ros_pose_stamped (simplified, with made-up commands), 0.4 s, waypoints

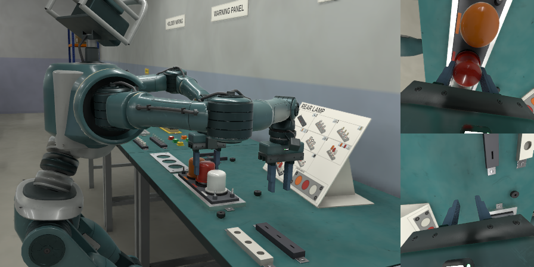R 466 -307 87, 0 0 -100, -100 0 0, 36. L 366 -47 68, -1 -1 -100, 100 0 -1, 55. Base. Camera -113 -1164 419, 37 91 -19, 93 -37 2
right_pose: {position: {x: 0.4661, y: -0.3069, z: 0.0868}, orientation: {x: -0.707, y: 0.707, z: 0.000, w: 0.001}}
right_gripper: {position: 0.0362}
left_pose: {position: {x: 0.3657, y: -0.0475, z: 0.0681}, orientation: {x: 0.706, y: 0.708, z: -0.006, w: 0.001}}
left_gripper: {position: 0.0548}
base: {forward: 0.0000, left: 0.0000, turn_left: 0.000}

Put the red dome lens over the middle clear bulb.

right_pose: {position: {x: 0.4660, y: -0.3069, z: 0.0869}, orientation: {x: -0.707, y: 0.707, z: -0.001, w: 0.001}}
left_pose: {position: {x: 0.3661, y: -0.0470, z: 0.0609}, orientation: {x: 0.706, y: 0.708, z: -0.006, w: 0.001}}
left_gripper: {position: 0.0530}
base: {forward: -0.0001, left: 0.0000, turn_left: 0.000}
